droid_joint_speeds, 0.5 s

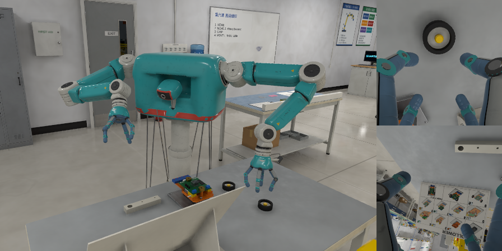R joints 56 42 -60 128 38 -84 -6, 429 -82 1118, 55 28 -79, -17 96 23, 96, tips 0 -55 123, 96 0 109, 0 55 123, -93 0 112. L joints 28 96 -77 128 44 -42 -28, 265 453 945, 20 2 -98, 1 100 2, 73, tips 0 43 123, 43 0 123, 0 -43 123, -43 0 123. Torso joints 625. Base. Camera 1285 545 1498, -89 -35 -30, -37 93 2

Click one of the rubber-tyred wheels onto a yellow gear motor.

[0.00, 0.00, 0.00, 0.00, 0.00, 0.00, 0.00, 0.23, 0.000, 0.000, 0.000, 0.000, 0.000, 0.000, 0.000, 0.000, 0.000, 0.000, 0.000, 0.000, 0.00, 0.08, -0.07, -0.25, 0.65, 0.28, -0.22, 0.40, 0.000, 0.000, 0.000, 0.000, 0.000, 0.000, 0.000, 0.000, 0.000, 0.000, 0.000, 0.000, 0.000, 0.000, 0.000, 0.000]
